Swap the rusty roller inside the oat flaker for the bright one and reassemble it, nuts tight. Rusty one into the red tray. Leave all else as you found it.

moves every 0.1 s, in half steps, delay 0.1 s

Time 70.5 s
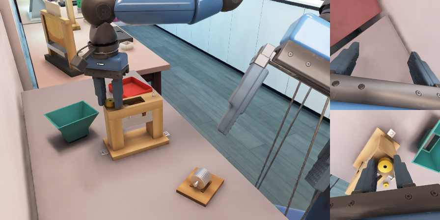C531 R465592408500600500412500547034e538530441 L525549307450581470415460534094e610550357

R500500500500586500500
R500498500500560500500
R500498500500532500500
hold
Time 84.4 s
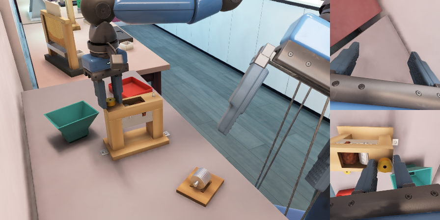C531 R465591408500600500410500456034e538530441 L525549307450581470415460534094e610550357

R500498500500610500500
R502500499500610500500
R503500501500610500500
R500500500501606502481
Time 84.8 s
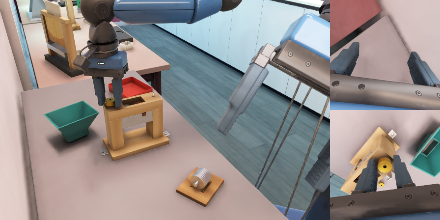C531 R465591408501600500407500538034e538530441 L525549307450581470415460534094e610550357

R500500500501586502500
R500498500500560500500
R500498500500532500500
hold
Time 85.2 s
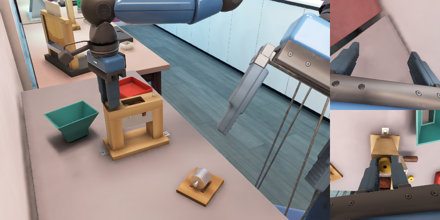C531 R465591408500600500442500582025e538530441 L525549307450581470415460534094e610550357

hold
hold
hold
R500498500500494500500
R500498500500466500500
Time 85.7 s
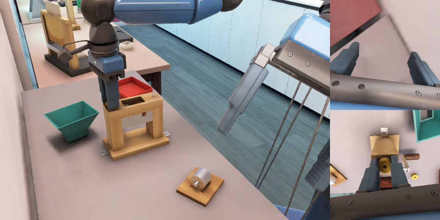C531 R465591408500600500443500582025e538530441 L525549307450581470415460534094e610550357

R500498500500434500500
R500498500500412500500
R500498500500398500500
R500498500500390500500
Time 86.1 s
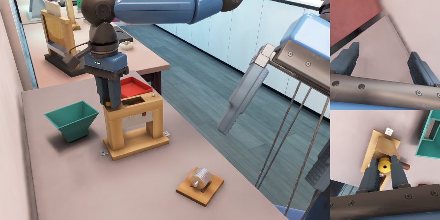C531 R465591408500600500403500522025e538530441 L525549307450581470415460534094e610550357

R503498501500390500500
R503498501500390500500
R500500500500390500500
R500500500500390500500
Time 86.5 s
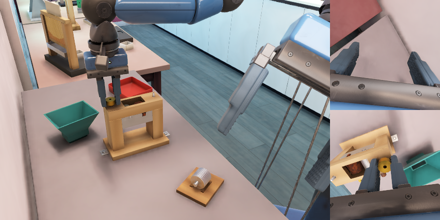C531 R465591408499600500413499451025e538530442 L525549307450581470415460534094e610550357

R500498500502390499500
R501498502502390499500
R500498500500390500500
R500500500500390500500
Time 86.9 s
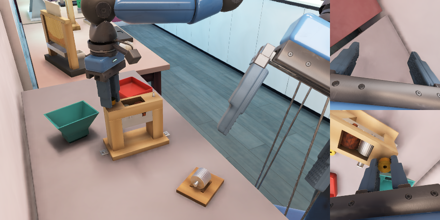C531 R465591408500600500478500403025e538530442 L525549306450581470415460534094e610550357

R502500499500390500500
R502498499500390500500
R501498502500390500500
R501498502500390500500
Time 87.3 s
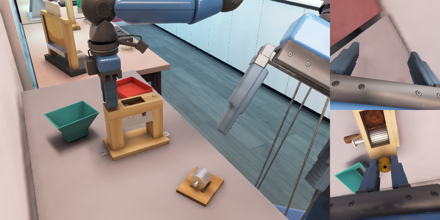C531 R465591408500600500558500418025e538530442 L525549307450581470415460534094e610550357

R500498500500392500500
R500498500500390500500
R500498500500390500500
R500498500501390502500
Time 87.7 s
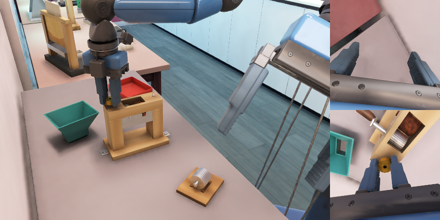C531 R465590409500600499599500488025e538530442 L525549307450581470415460534094e610550357

R500498500501390502500
R502500499500390500500
R502500499500390500500
R500498500500390500500
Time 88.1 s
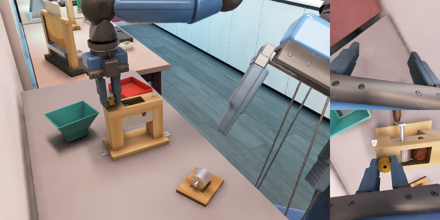C531 R465590408500600500575500566025e538530441 L525549307450581470415460534094e610550357

R500498500500392500500
R500498500500390500500
R500498500500394500500
R500498500500414500500
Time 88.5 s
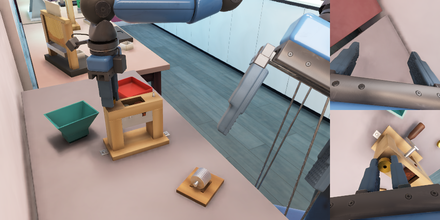C531 R465590408500600500503500600025e538530441 L525549307450581470415460534094e610550357

R501498502500440500500
R501498502500468500500
R500500500
hold
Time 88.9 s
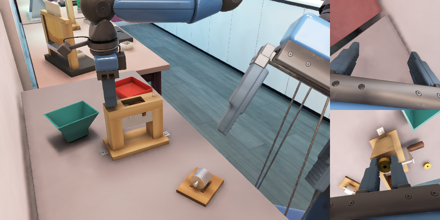C531 R465590409500600500475500597025e538530441 L525549307450581470415460534094e610550357

hold
R500492500500506500500
R501484502500512500500
R500474504500522500500
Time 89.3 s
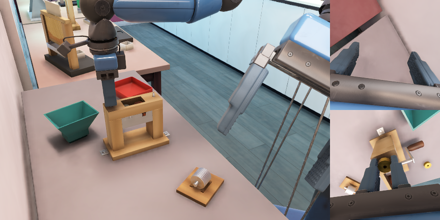C531 R465589408500600500479500598025e538530441 L525549307450581470415460534094e610550357

R501468509500532500500
R499478524500536500500
R496492543500536500500
R496510564500538500500
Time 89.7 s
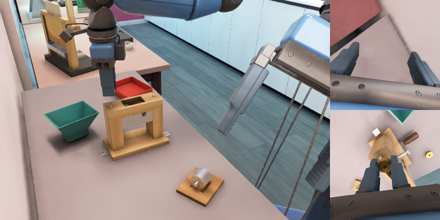C531 R465584414500600500505500600025e538531444 L525549306450581470415460534094e610550357

R493524578500538500500
R492532584500536500500
R493536583500536500500
R495544577500538500500
